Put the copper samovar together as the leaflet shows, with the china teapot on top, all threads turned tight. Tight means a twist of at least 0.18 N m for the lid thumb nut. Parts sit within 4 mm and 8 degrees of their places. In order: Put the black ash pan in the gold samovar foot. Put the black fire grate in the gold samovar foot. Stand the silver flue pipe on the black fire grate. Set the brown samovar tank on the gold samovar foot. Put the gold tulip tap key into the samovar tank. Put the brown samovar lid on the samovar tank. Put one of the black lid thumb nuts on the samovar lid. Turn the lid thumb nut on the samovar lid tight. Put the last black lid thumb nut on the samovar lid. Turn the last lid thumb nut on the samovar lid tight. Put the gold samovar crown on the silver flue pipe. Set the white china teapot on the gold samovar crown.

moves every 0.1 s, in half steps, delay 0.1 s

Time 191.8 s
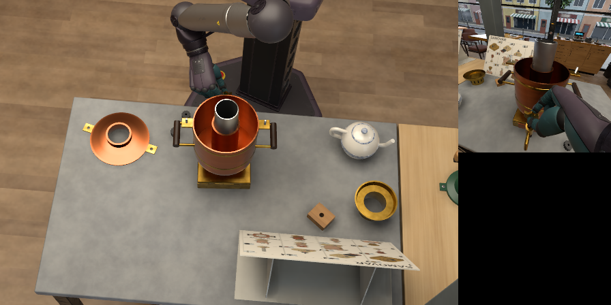C565 R510899483551585487490491401000t516538624i516554625m507545563r490542556l478542551e533802475

hold
R498494502
hold
hold
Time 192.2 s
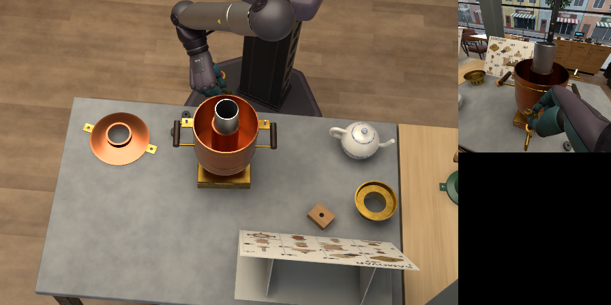C565 R510897483551585487490491401000t516538624i516554625m507545563r490542556l478542551e534801476

hold
R499500504
R497504505497500494500e476504500
R495508507494498491500e456506502
R495510507494498489500e451506500
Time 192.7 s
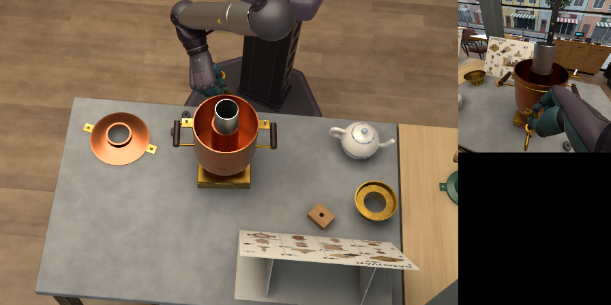C565 R510897483551585486490490401000t516538624i516554625m507545563r490542556l478542551e533801476

R497512507e456506504
R499514504e466504504
R500516502
R500516502t500510497r500501500
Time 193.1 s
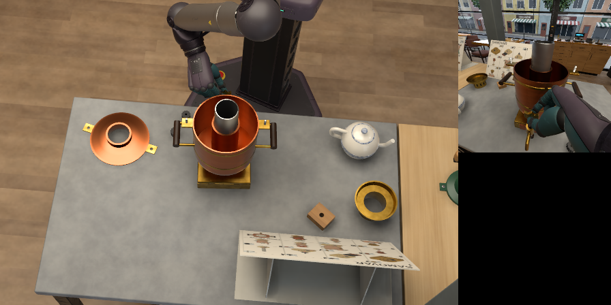C565 R509899484555582485490489401000t516538624i516554625m507545563r490542556l478542551e526802476

R500514502
R498514502
R498514502
R498516502
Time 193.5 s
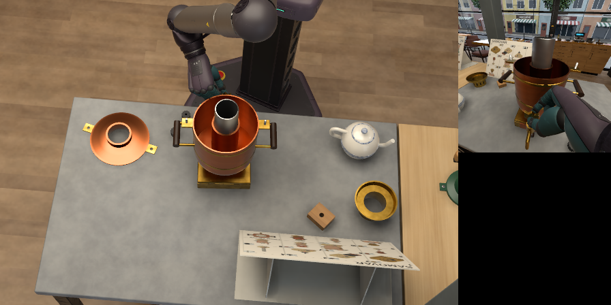C565 R510902484555582485490489401000t515538624i516554625m507545563r490543556l478542551e524803476

R500516502
R500516502
hold
hold
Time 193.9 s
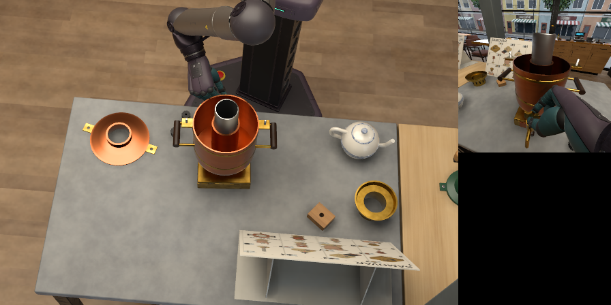C565 R510904484555582485490489401000t515538624i516554625m507545563r490543556l478542551e523805475

hold
R499502504t500508497i502490496
Rt500503499i501496499
Rt500499500i500501500
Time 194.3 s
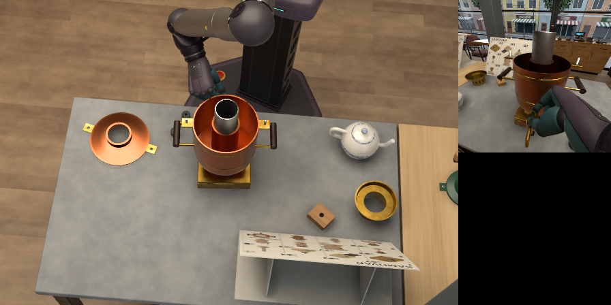C565 R510905484555582485490489401000t516538624i516554625m507545563r490543556l478542551e523806475

Rt500497500i500503500
R500500502t500495500i499504499
Rt500495500
Rt500498500i499503500
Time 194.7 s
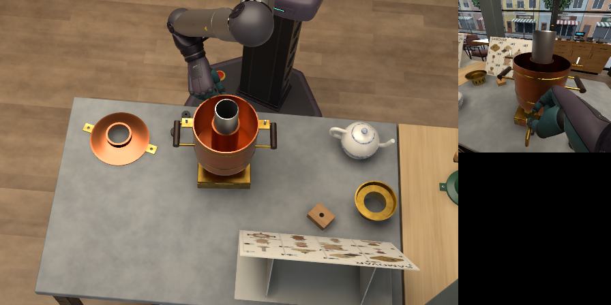C565 R509905484555582485490489401002t516534624i516557625m507545563r490543556l478542551e523806475

Ri500503500m500500502r500499502l500499501
Rm500499505r500497503l501498503
Ri500502500m500497506r500499503l501498506
Rt499499500m500499506r500499506l500499504
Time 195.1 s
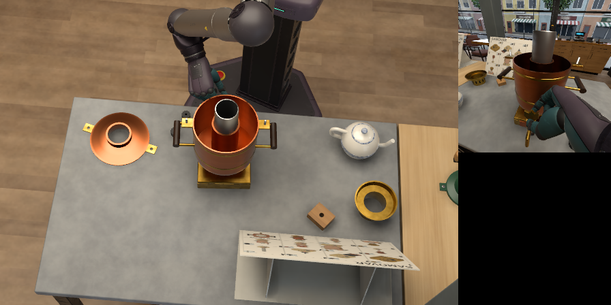C565 R510905484555582485490489401004t516533624i516560625m507545565r490542558l478541552e523806475

Rl500500502
Rm500501504r500500504l500500502
Rr500500502
Rr500500502
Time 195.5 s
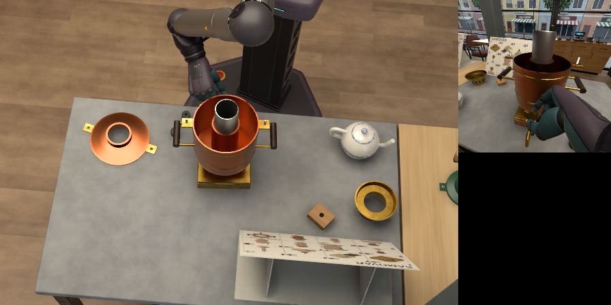C565 R510905484555582485490489401005t515532624i516561625m507543571r490541563l478540557e523806475

R498498502m499500502l501500501
R495484505l501500501
R491464506r500500501
R485442507l500499501
R483426507
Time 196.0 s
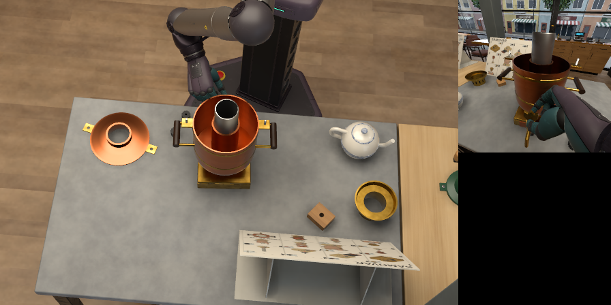C565 R509903484555582485490488401005t515532624i516561625m506543574r490541565l479540559e523804476

R483428507e498428525
R487440506e491430528
R491460506
hold
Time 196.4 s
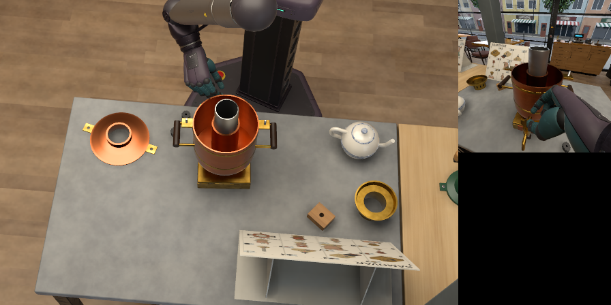C565 R507893485555582485490488401005t515532624i516561625m506543574r490541566l478539559e523794479

hold
hold
hold
hold
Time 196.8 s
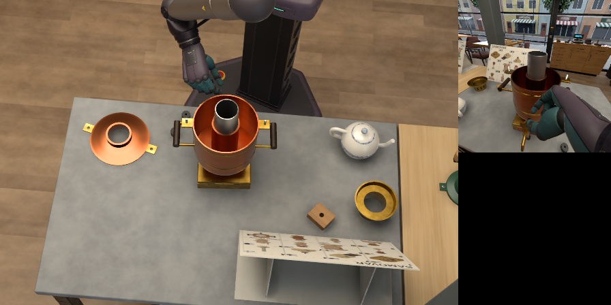C565 R506891485555582485490489401005t515532624i516561625m506543574r490541566l478539559e522791480

R498492502
R498480502e498482500
R498464502e498464500
R500446502e500448500
R500432502e503434504
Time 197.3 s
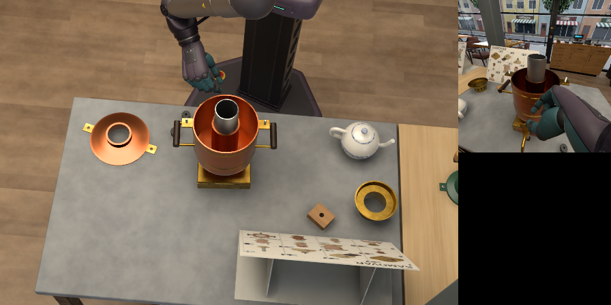C565 R506887485555582485490488401005t515532624i516561625m506543574r490541566l478539559e522788481

R500428502e505430503
R501428504e503430504
R501432504e500434502
R498434502e500436500
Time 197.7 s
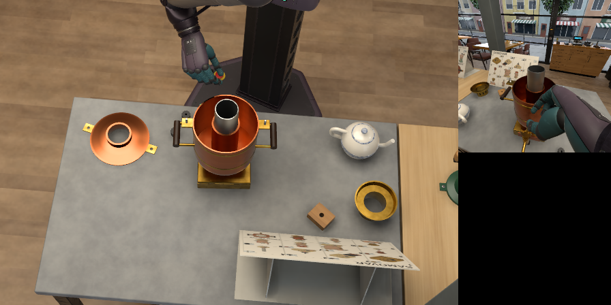C565 R506877485555582485490488401005t515532624i516561625m506543574r490541566l478539559e523778481

R498436502e498438500
R498438502e498438500
R500440502e498440500
R500444502e498444498
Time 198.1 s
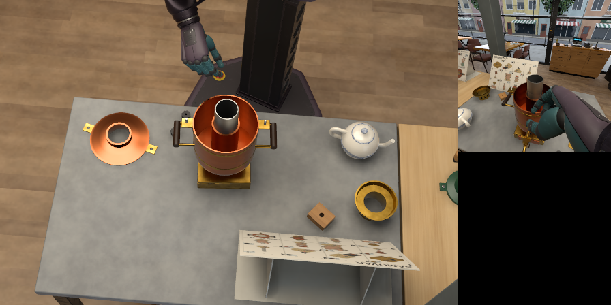C565 R506867485555582485490489401005t515532624i516561625m506543574r490541566l478539559e523768481

R500452502e495454495
hold
hold
hold
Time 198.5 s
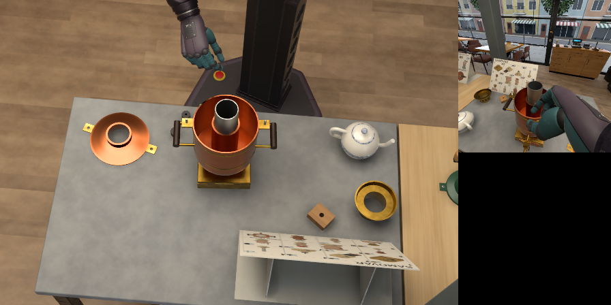C565 R506860485555582485490489401005t515532624i516561625m506543574r490541566l478539559e522761481

hold
hold
R482510503500510500500
R460528503502520500500
R434550504502532498500
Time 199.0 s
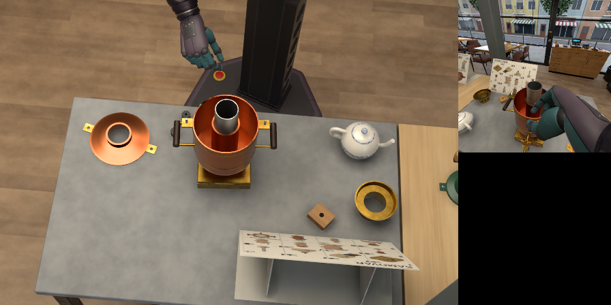C565 R505861485555582484488489401005t515532624i516561625m506543574r490541566l478539559e522760480

R415566503504542497500
R403576503504548497500e421564500
R397580502504552497500e423566503
R395584502504554499500
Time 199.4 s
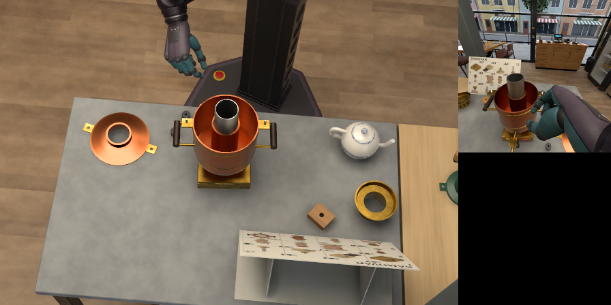C565 R493871484552582474468491406005t515532624i516561625m506543574r490541566l478539559e512767480

R393584503504556499500
R393584503504556499500
R393584503504556497500
R393584503504556497500e444556518
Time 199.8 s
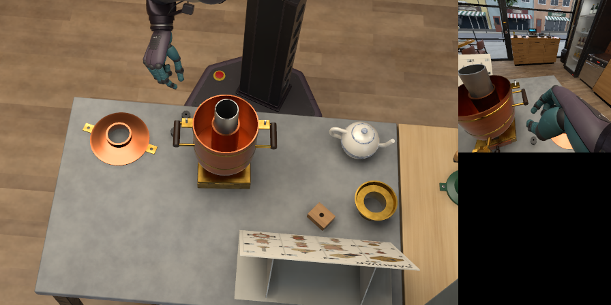C565 R476883483544582462442493419005t515532624i516561625m506543574r490541566l478539559e500777481

R394584500504556497500e451558519
R396584500504556497500e456554518
R396584500504556497500e459552519
R396584500504556497500e457552524
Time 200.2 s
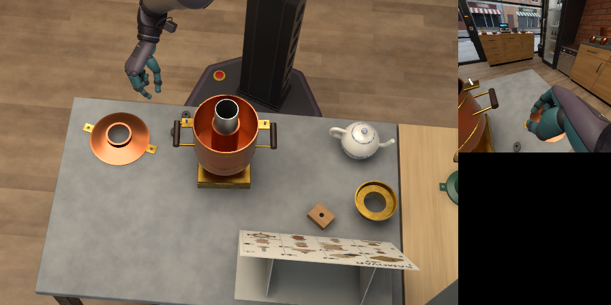C565 R459897482533582453422496438005t515532624i516561625m506543574r490541566l478539559e492786484

R396584500501556496500e463554521
R396586498501554496500
R402586497501552496500
R417584492502544498500
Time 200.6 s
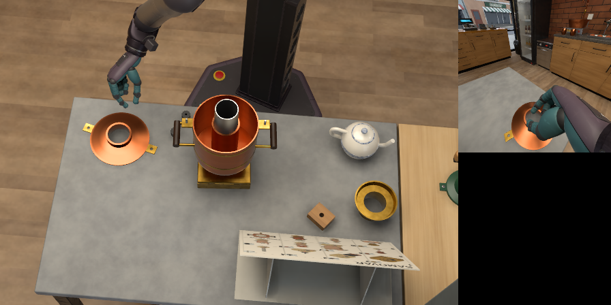C565 R443910482521581446407499463005t515532624i516561625m506543574r490541566l478539559e485794488

R437576491502536500500
R463566486502522500500
R483552487
R496536490
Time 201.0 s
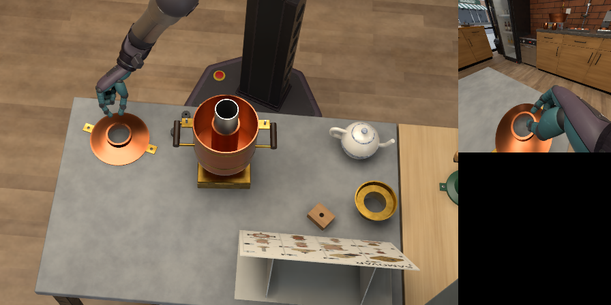C565 R433921480512581443402500480005t515532624i516561625m506543574r490541566l478539559e482802491

hold
hold
hold
hold
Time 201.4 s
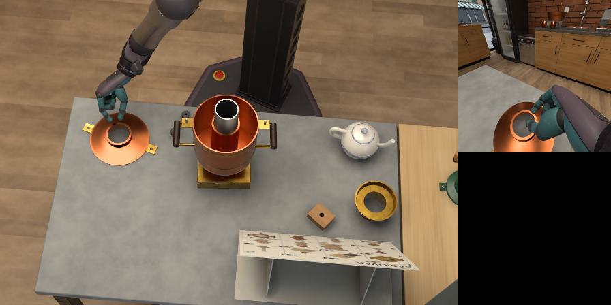C565 R433925479511582443402500481005t515532624i516561625m506543574r490541566l478539559e481806491

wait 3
R502498500
hold
hold
Rt500499501i499502501m500500501
Rt500490503i500513503m500501512
Rt500474503i500527503m499513534
Rt500463499i504535499m498544547
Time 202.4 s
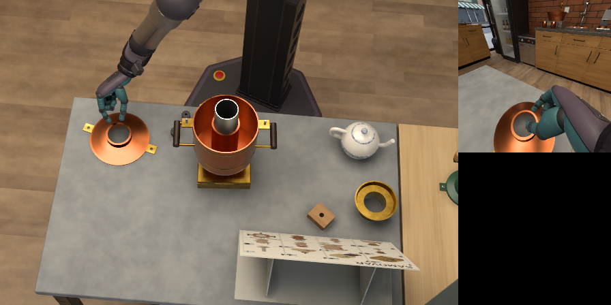C565 R433925478511582443402500481015t515526626i515570628m506543581r490541566l478539559e482806491

Rt500466496i508530496m499558537
Ri506518496m502543518
Ri505510497m502525502
Rm502510499
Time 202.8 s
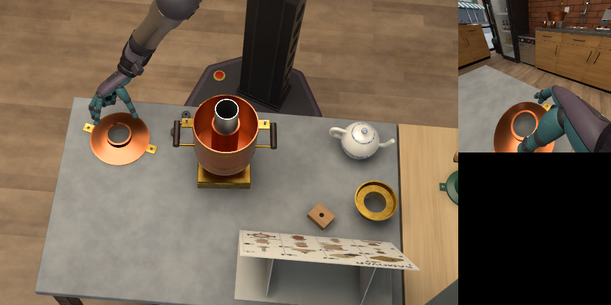C565 R433925478511582443402500481096t515489623i522604625m505598626r490541566l478539559e482805491

hold
hold
Rm500501500
R502504500t500501500i500499500m499500500
R503518495e508520497
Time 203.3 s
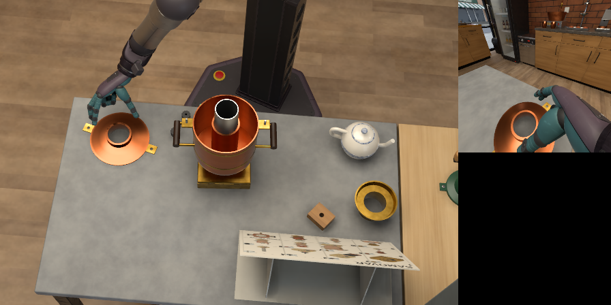C565 R433925478511582443402500481096t515488623i524606624m507606625r490541566l478539559e482805491

R506536487m500499500
R507548483
R507552481
R507550481500500502500
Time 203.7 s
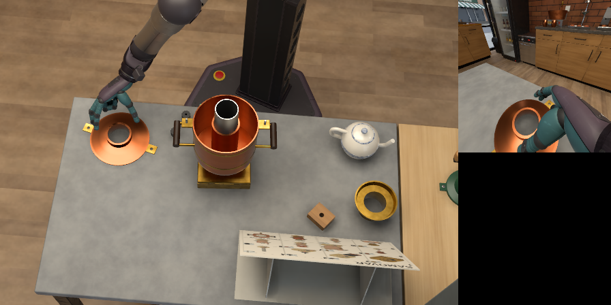C565 R433930476511582443402500481096t515489623i524605624m506605625r490541566l478539559e483809491

R505546485
R504538487
R502530489
R503520495
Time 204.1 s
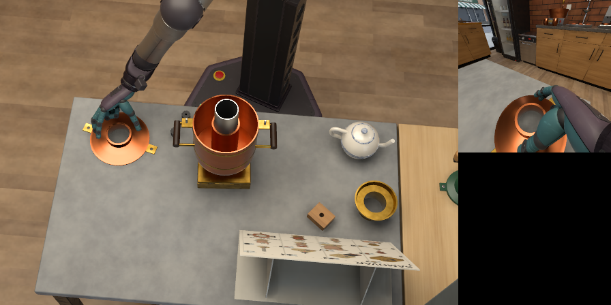C565 R434937474511582444402500481096t515489623i524605624m506605625r490541566l478539559e484816492

hold
hold
hold
hold
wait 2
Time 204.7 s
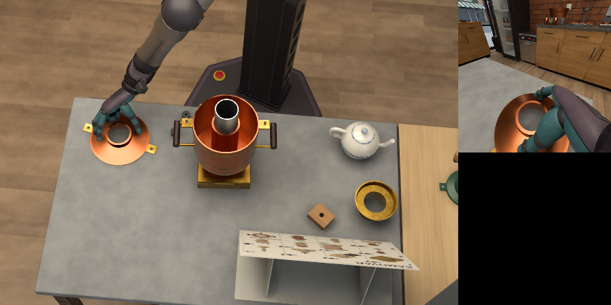C565 R434939473511582444402499481096t515489623i524605624m506605625r490541566l478539559e484818493

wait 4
Rt500505501i500496501m500496500
Rt500517501i500484501m500488500
Rm500488500
Rt500513500i500487500m500488500
Rt500513500i500488500m500488500
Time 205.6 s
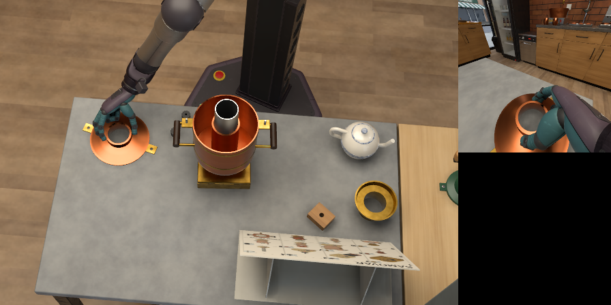C565 R434939473510582444402499481073t515504624i524590625m507595625r490541566l478539559e484818493

Rt500502500i500499500m499488500
Ri500501500m499488500
Rt501505500i500498500m499498500
Rt501521499i499490500m499493499r500500498l501501499
Rt502535495i499483499m499487498r500500497l501500497
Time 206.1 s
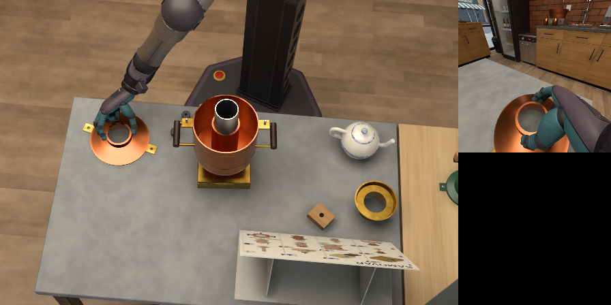C565 R434939473510582443402499481070t514504624i524589625m507589625r490541566l478539559e484818492

Rt503542492i498480498m499481497l501501497
Rt503540492r500500497
Rt503540492i498478498m499480497r500500497l501500498
Rl500500498
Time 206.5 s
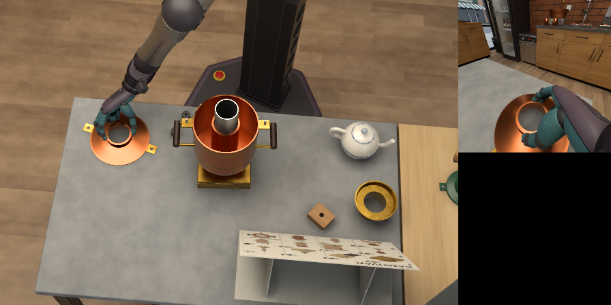C565 R434939473510582444402499481066t514507624i524588625m507589625r490541562l479540556e484818492

Rr500500497l500500498
hold
Rr500501497l500501498
R500500502
R500480500
R500454500r500501498l500501498e503460485
R503422493e506430477
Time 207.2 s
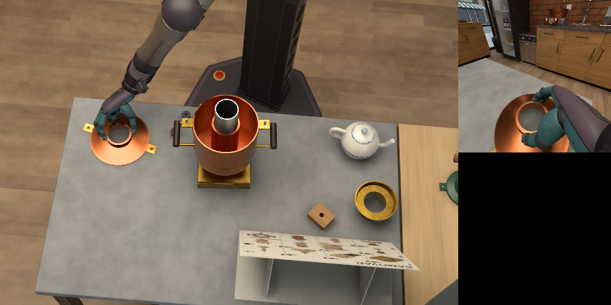C565 R434939473510582444402499481066t514507624i524588625m507589625r490541558l478541553e484818492

R506396487500498500500e513404469
R513376479500494500500e519390468
R516364473500492500500
R518354466500492500500
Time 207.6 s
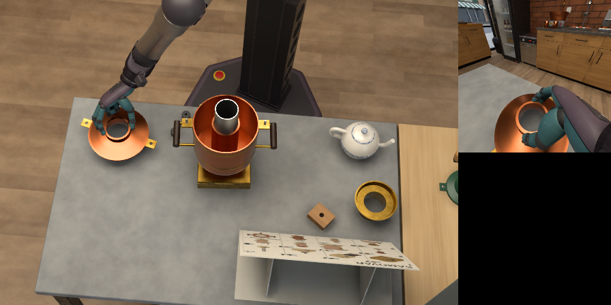C565 R435926472511582444402499480066t513507624i524588625m507589625r490542556l478542551e486806488

R522350464500490500500
R522348462500490500500e535358494
R521346460498490500500e539358503
R521346460498490498500e546358510
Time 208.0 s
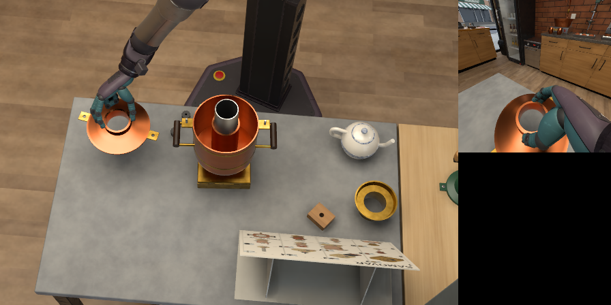C565 R438904466513582445403499476066t513507624i524588625m507589625r490542556l478542551e490785485

R523346459498490498500
R523346459500490500500t505540491m499481497r499501499
R524346461500490500500
R528348461500490500500e554366551
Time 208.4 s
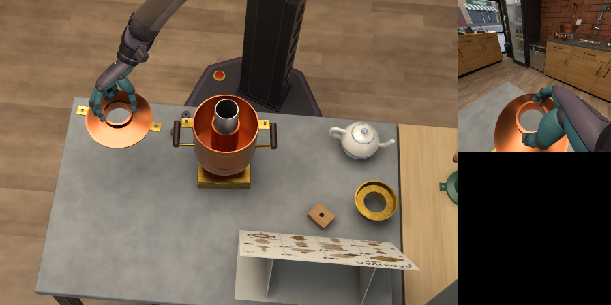C565 R442881460516582445404499471066t513507624i524588625m507589625r490542556l478542551e497763488

R535354459500488500500e557376557
R550374459500488500500
R564396460500488500500
R585424463500490500500
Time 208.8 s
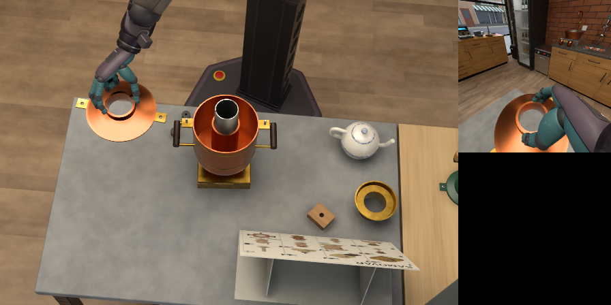C565 R446859453519582446406499465066t514507624i523588625m506589625r490543556l478542551e506743495

R603448464498490500500
R625470470500490500500e587466507
R640484475498490500500
R651492490500490500500
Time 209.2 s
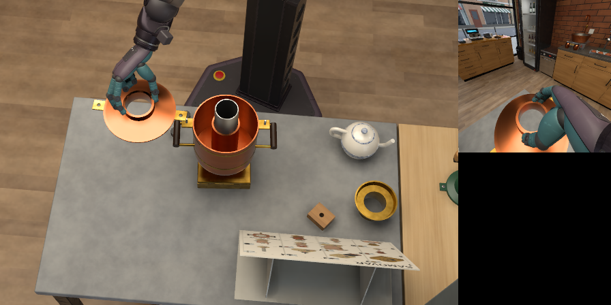C565 R461849447522582447408499461066t514507624i523588625m506589625r489543556l478542551e517734500

R657496503500490500500
R656498519500490498500
R652498532500488498500e597484518
R641502540500488498500e590488517
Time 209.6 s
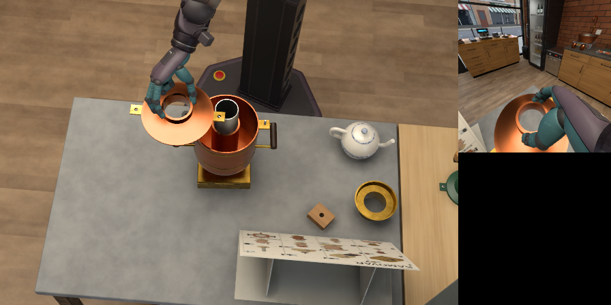C565 R484849446524582448410499456066t514507624i523588625m506589625r489543556l478542551e532730501

R629506542500490500500e586494515
R604514537500492500500e568504506
R576520529
R546528520
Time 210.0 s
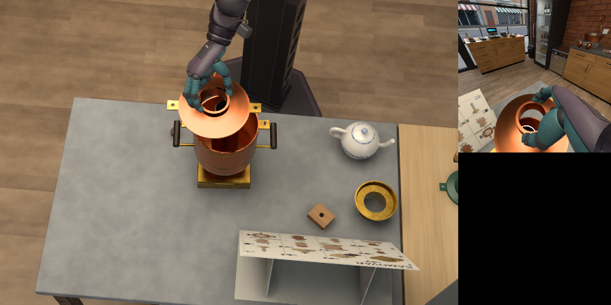C565 R505850452527582450413499451066t514507624i523588625m506589625r489543556l478542551e546729503

R524534512
R509530506
hold
hold
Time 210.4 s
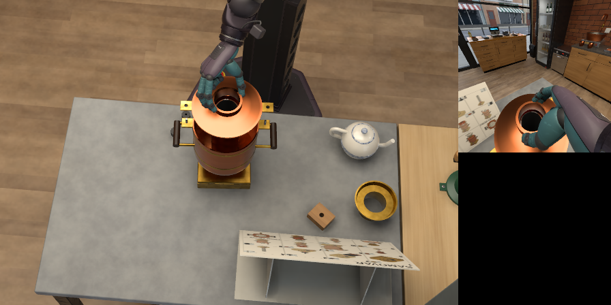C565 R511855454528582450413499450066t514507624i523588625m506589625r489543556l478542551e550733500

hold
hold
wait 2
R499498504
R497498505
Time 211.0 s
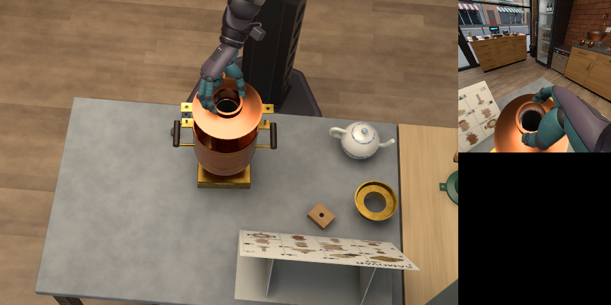C565 R511856454528582450413499450066t514507624i523588625m506589625r489543556l478542551e550734499

hold
Rt503540492m500481497
hold
hold
R498498502
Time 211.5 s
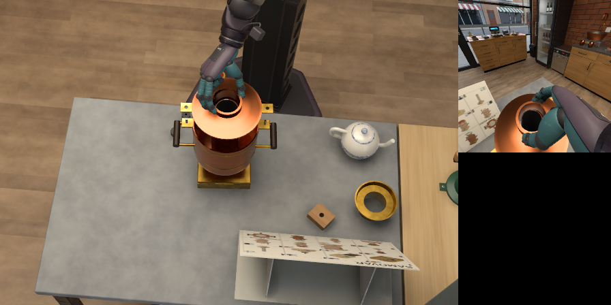C565 R511856454528582450413499450066t513507624i524588625m507589625r489543556l478542551e550734498

R498504502
R498508500500498502500
R500512500
R500512498
R500512500
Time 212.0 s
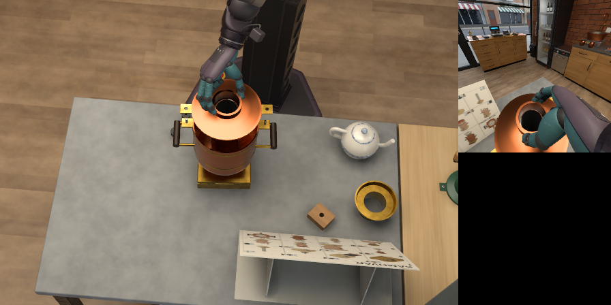C565 R511857454528582450413499450066t513507624i524588625m507589625r490543556l478542551e550735497

R498512502
R499514504
R499514504
R499514504
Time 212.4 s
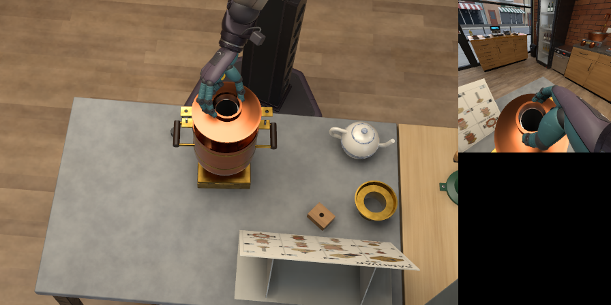C565 R511860454528582450414499450066t513507624i524588625m507589625r490543556l478542551e550738495

R498514502
R498512502
R498514502t505540492
R499514504
